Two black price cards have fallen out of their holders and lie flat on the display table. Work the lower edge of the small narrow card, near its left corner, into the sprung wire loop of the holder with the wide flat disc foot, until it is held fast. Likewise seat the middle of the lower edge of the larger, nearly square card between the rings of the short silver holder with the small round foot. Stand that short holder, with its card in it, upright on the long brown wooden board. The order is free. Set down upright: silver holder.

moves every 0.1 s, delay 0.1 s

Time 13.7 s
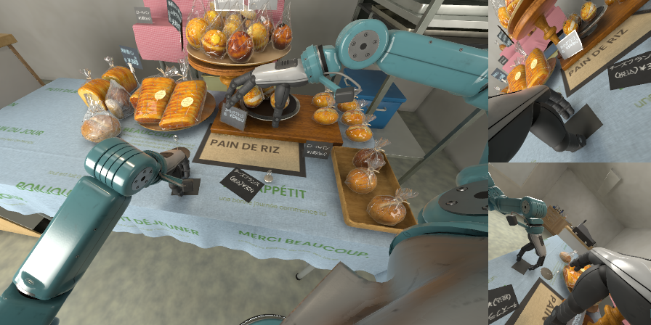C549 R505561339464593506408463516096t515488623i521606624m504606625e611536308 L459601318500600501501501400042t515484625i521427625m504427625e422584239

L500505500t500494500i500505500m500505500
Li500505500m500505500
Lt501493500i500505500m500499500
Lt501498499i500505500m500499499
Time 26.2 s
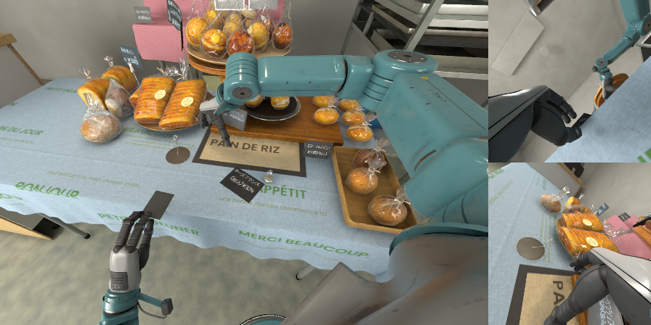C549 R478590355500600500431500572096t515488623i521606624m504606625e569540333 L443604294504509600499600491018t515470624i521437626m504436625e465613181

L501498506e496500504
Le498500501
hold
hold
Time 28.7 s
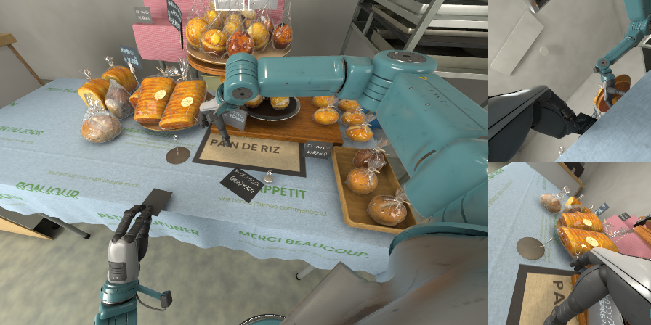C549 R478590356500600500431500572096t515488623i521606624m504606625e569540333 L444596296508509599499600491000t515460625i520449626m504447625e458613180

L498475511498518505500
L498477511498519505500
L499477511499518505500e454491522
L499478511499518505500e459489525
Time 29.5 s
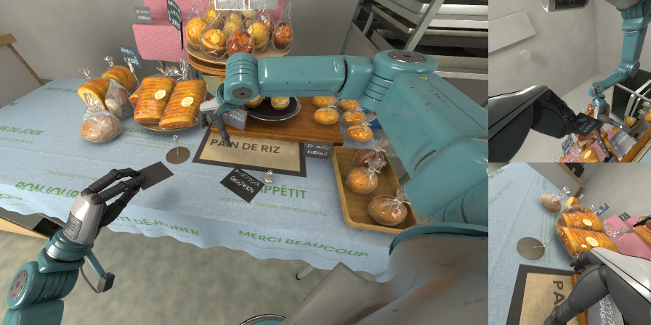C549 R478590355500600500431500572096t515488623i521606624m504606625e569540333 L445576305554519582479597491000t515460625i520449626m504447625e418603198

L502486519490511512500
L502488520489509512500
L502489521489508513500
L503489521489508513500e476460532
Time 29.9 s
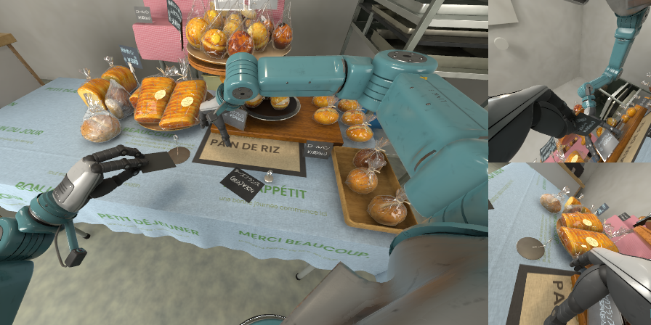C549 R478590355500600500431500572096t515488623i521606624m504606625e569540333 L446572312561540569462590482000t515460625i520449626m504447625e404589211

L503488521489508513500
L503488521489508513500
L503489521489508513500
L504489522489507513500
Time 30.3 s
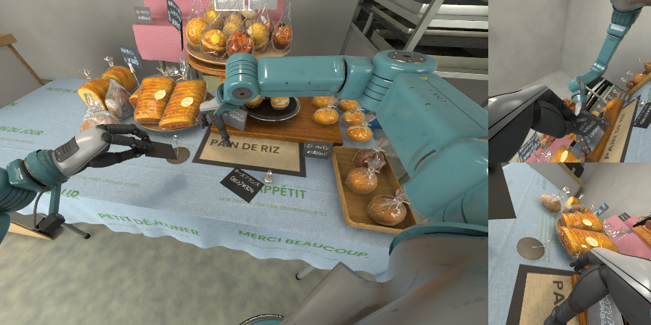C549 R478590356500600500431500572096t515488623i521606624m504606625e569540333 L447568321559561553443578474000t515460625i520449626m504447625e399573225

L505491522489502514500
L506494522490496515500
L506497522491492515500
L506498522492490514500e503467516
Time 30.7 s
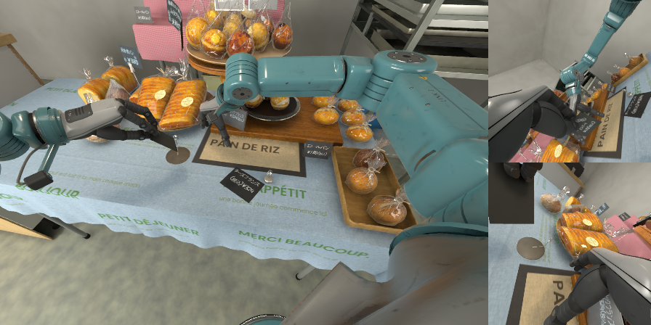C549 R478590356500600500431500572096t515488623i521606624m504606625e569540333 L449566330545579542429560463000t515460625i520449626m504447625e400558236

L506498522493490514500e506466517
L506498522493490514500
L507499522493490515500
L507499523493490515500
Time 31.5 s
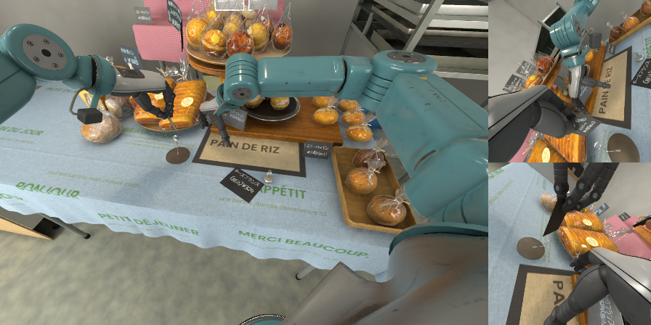C549 R478590356500600500431500572096t515488623i521606624m504606625e569540333 L452566348498596527427517433000t515460625i520449626m504447625e418533254

L505510515498486514500
L504514511500486512500
L503513507501489509500
L502509505501492506500
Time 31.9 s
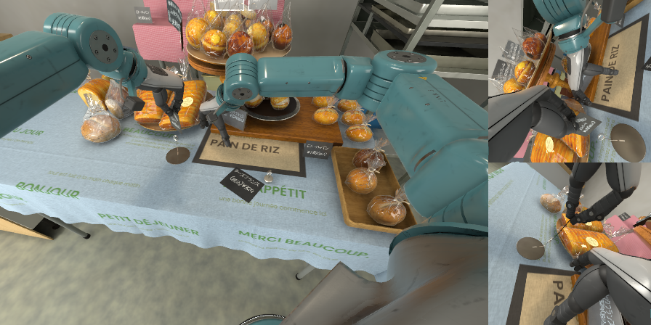C549 R478590356500600500431500572096t515488623i521606624m504606625e569540333 L453570354476595521440502420000t515460625i520449626m504447625e427530258

L501504502500496503500
hold
L500500500
hold
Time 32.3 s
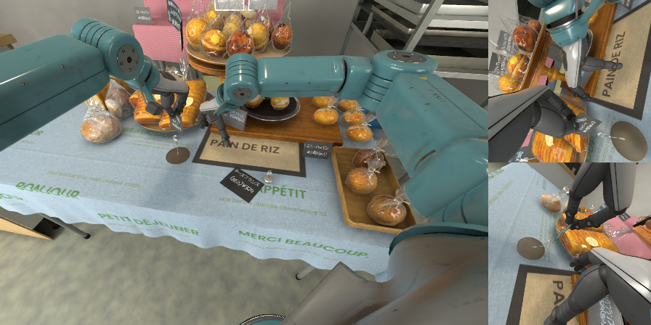C549 R478590356500600500431500572096t515488623i521606624m504606625e569540333 L453572354471594520444500417000t515460625i520449626m504447625e428529259

hold
L500502500499498500500
L500504500498496500500
L500505501498495500500
L500506501497495501500
L500505501497496500500
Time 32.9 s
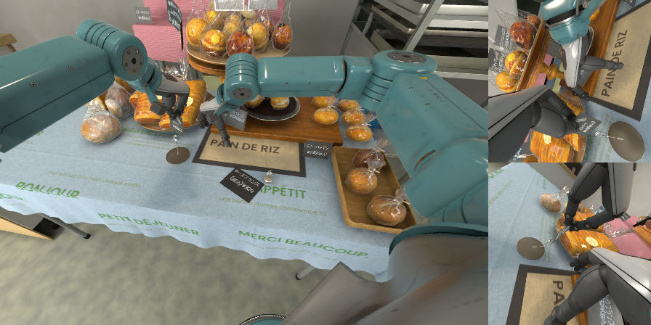C549 R478590356500600500431500572096t515488623i521606624m504606625e569540333 L453573354470594516449498414000t515460625i520449626m504447625e431530260

L501504501498497500500
hold
L500501500
hold
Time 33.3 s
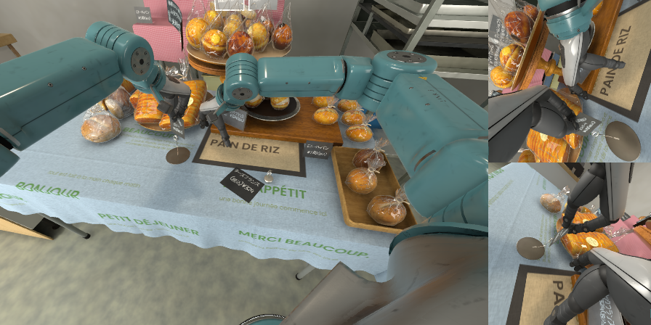C549 R478590356500600500431500572096t515488623i521606624m504606625e569540333 L453575355469594512452496412000t515460625i520449626m504447625e433530260

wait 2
Lt500490497m500502499
L500499499500501500500
L500499498
L500499498500501500500
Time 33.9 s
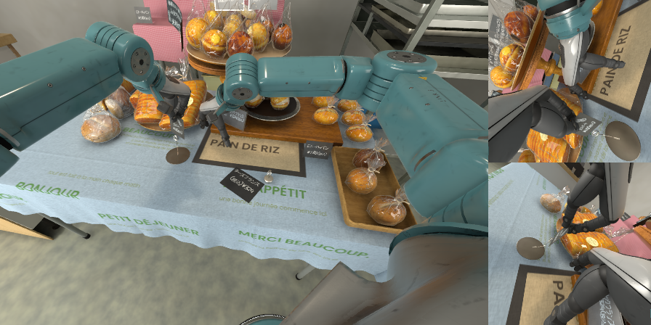C549 R478590356500600500431500572096t515488623i521606624m504606625e569540333 L453574354469594513451496413000t514460625i520449626m504447625e432530260

L500500499
L500502500
L499504500
L499505500e500498500
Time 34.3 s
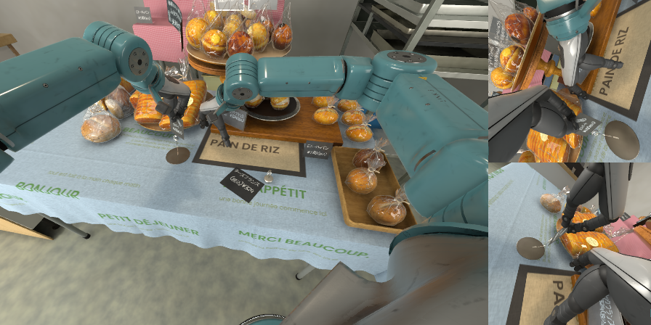C549 R478590356500600500431500572096t515488623i521606624m504606625e569540333 L453575354469594513451496413000t514460625i520449626m504447626e432530260

L499504500e500498500
L500504499
L500505499
L499505500
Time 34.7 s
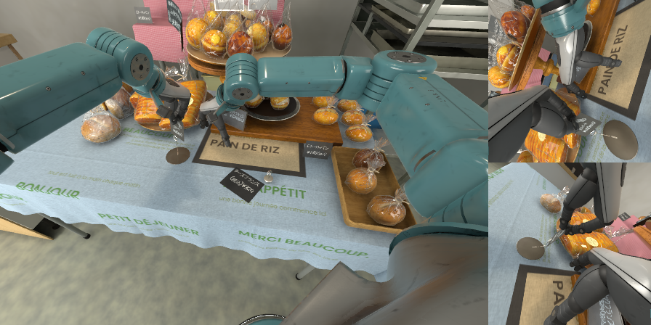C549 R478590356500600500431500572096t515488623i521606624m504606625e568540333 L453577354469594513451496413000t514460625i520449626m504447625e431530260

L500500500
hold
hold
hold
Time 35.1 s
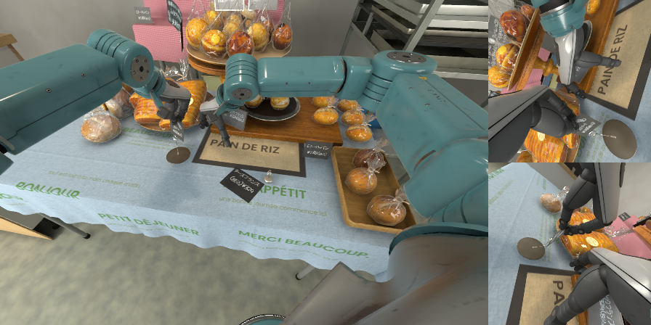C549 R478590356500600500431500572096t515488623i521606624m504606625e569540333 L453577354469594513451496413000t514459625i520449626m504446625e431530260

hold
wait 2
L500499501499499499500
L499499502498498498500
L499499502498498498500
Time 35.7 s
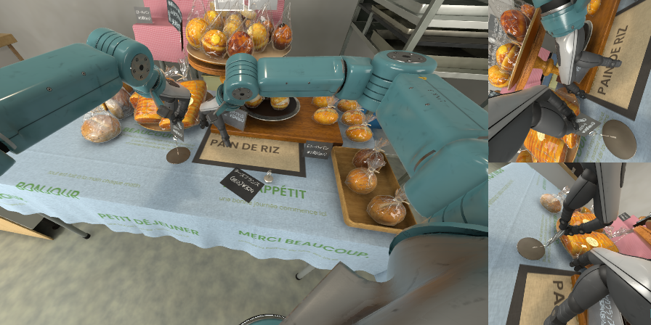C549 R478590356500600500431500572096t515488623i521606624m504606625e569540333 L453576354470595511452495413000t514459625i520449626m504446626e433530260

L500499501498498498500
L500499501
L500499501500499499500
L500501500
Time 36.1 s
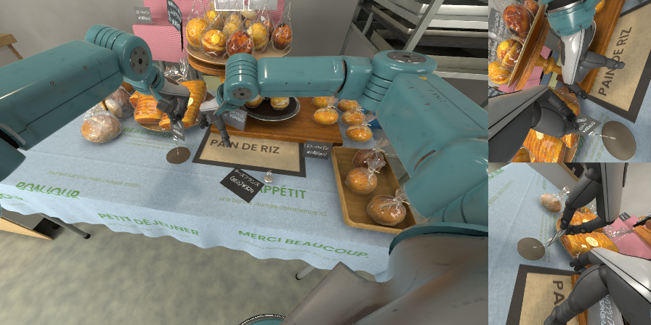C549 R478590356500600500431500572096t515488623i521606624m504606625e569540333 L453576354472596509453495412000t514459625i520449626m504446626e434530261

L499502500
L499504500
L500504500
L500504499
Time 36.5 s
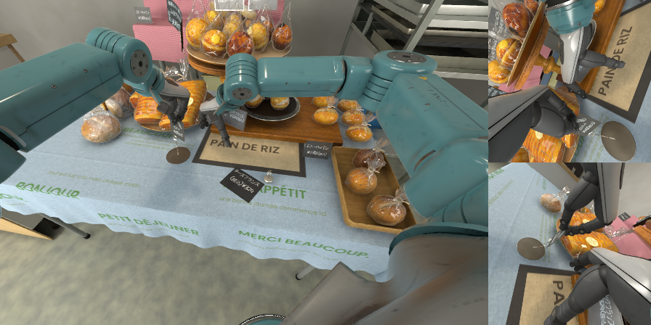C549 R478590356500600500431500572096t515488623i521606624m504606625e569540333 L453578354472596509454495412000t514459625i520449626m504446626e434531261

L500503499
L499503500
L499504500
L500504500
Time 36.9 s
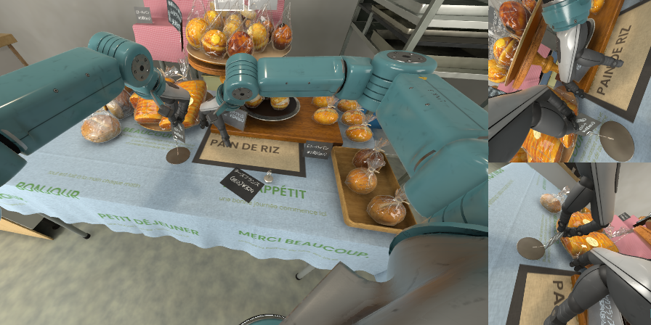C549 R478590356500600500431500572096t515488623i521606624m504606625e569540333 L453579354472596509454495412000t514459625i520449626m504446626e433532261

L500504499
L500504499
L499504500
L500504500
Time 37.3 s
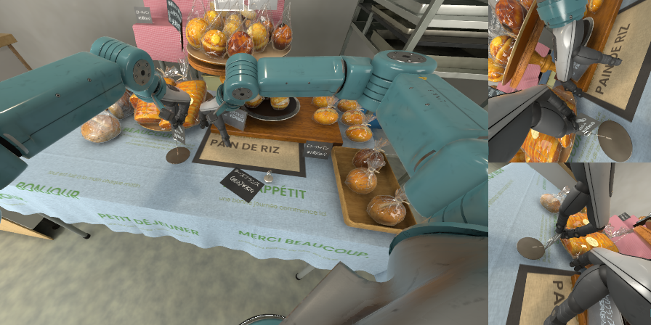C549 R478590356500600500431500572096t515488623i521606624m504606625e569540333 L452580354472596509454495412000t514459625i520449626m504446626e433532261

L500504500
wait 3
L500500500t502490496i500507497
hold
hold
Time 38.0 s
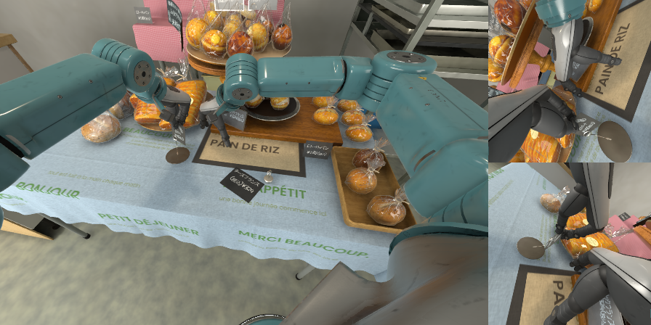C549 R478590356500600500431500572096t515488623i521606624m504606625e569540333 L453581354472596509454495412000t515459624i521449625m504446626e433533261

hold
Lt501494498i500505498m500502499
Lt500498500i500501500m500501500
Lt500501500i500499500m500499500
Lt500501500i500498500m500498500
Lt500502500i500498500m500497500
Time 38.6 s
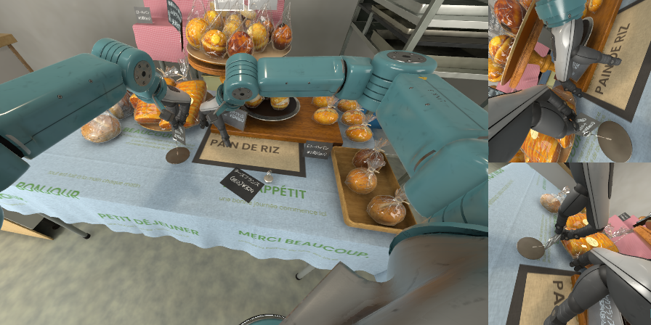C549 R478590356500600500431500572096t515488623i521606624m504606625e569540333 L453581354472596509454495412000t514461625i521447626m504446626e433533261

Lt500502500i500497500m500497500
Lt500506500i500493500m500494500
Lt501507500i500492500m500494500
hold
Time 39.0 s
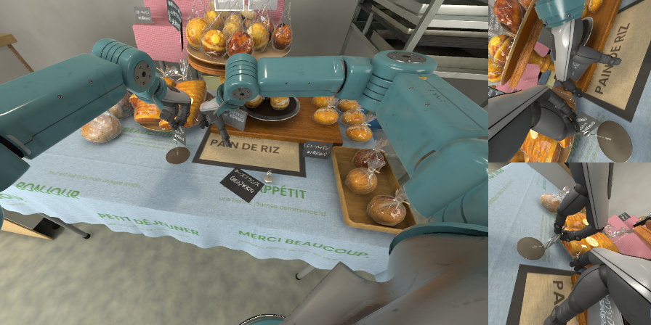C549 R478590356500600500431500572096t515488623i521606624m504606625e569540333 L453581354472596509454495412008t514465625i521442626m504441625e433533261

hold
hold
hold
hold
L500497500
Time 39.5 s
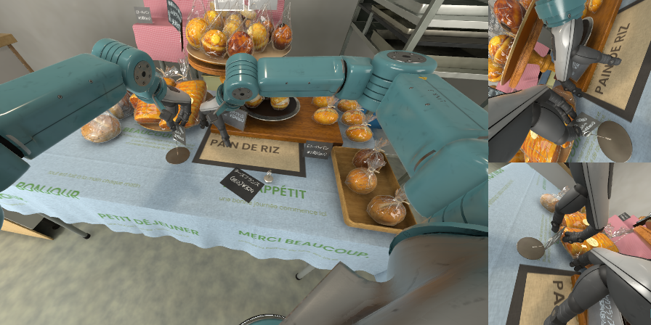C549 R478590356500600500431500572096t515488623i521606624m504606625e569540333 L453581354472596509454495412016t515469625i521438626m504437626e433533261

R501500499500499500500t500501500i500499500 L500493501
R502498496500496500500t500505501i500497501m500498500 L501485501
R504497493500493500500t500502501m500497500 L499482499501501501500
R505496491500489500500m500497500 L491486491503505503500
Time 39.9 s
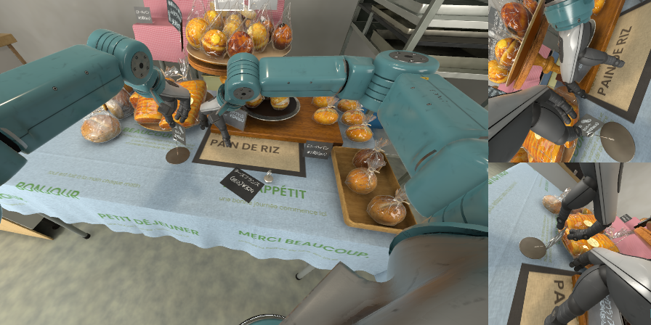C549 R479590354500600500427500569096t515491624i521603625m504605625e570540332 L453575354472595510453495412016t515469625i521438626m504437626e433530260

R505496489500487500500t500502500i500497500m500497500 L482493481505508505500i500499500
R506496488500487500500t500506501i500497501m500499500 L475496472507512507500
R506495488500487500500t500502500i500499500 L472496467509514508500e443492465
R507495489500487500500t500503501i500498500m500499500 L469497463509514508500e446493460
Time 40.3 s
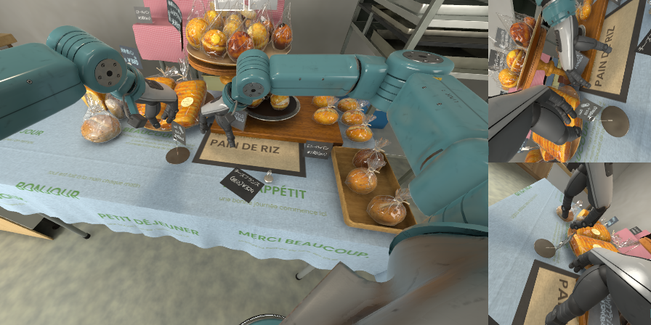C549 R481588349500600500416500554092t515495624i521601626m504603625e575540331 L443573345465591524440499420017t515469625i521437626m504437626e413527250

R506496488500487500500t500511502i500492501m500496500 L466501460508514507500e450499456
R506496488499488500500t500502500i500503499m500497500 L464506458507513507500e454505453
R506495488499487500500t500502499i500505498m500495500 L463509458507512506500e459507450
R506495489500487500500t500498499m500495500 L462510458506512506500
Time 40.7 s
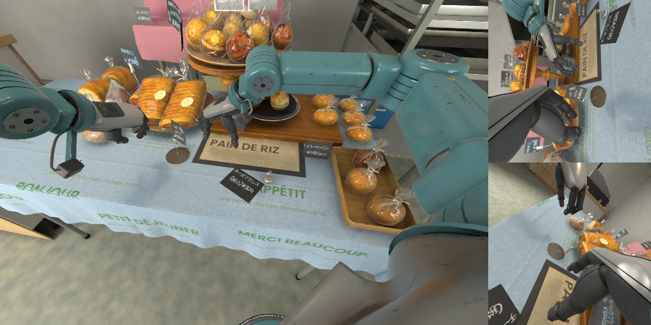C549 R484586344500600500407500537083t515499625i521595627m504599625e579539330 L428574328463583542426501432017t515469625i521437626m504437626e393528230

R506495489500487500500t500502499i500500498m500495500 L464509460506512507500
R506496488500487500500t500504500i500501499m500499500 L471510467505512510500
R507496488500487500500t500514500i500498500m500496500 L479510476503513512500
R507496488500487500500t500502500i500503499 L485509483502514513500
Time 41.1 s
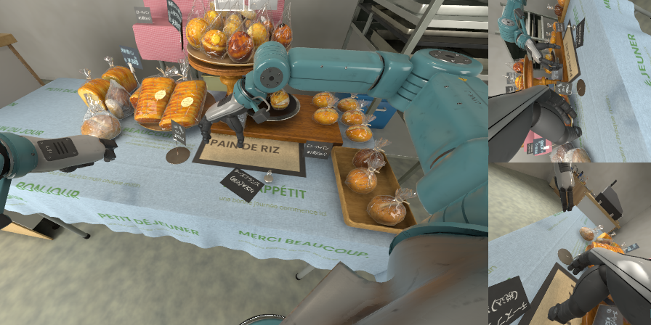C549 R487584339499600500402499518075t515505625i521595626m504594625e583539328 L416577314461574555416495447017t515469625i521437626m504437626e384531212

R506496489499488500500t500501500i500497499m500495500 L489508487502514513500
R506496489499488500500t500501500i500499500m500499500 L490508489501513514500
R506497489500487500500t500512500i500497501m500497500 L491507489501513514500
R505498489500487500500t499500500i500499499m500497500 L490507489501514514500
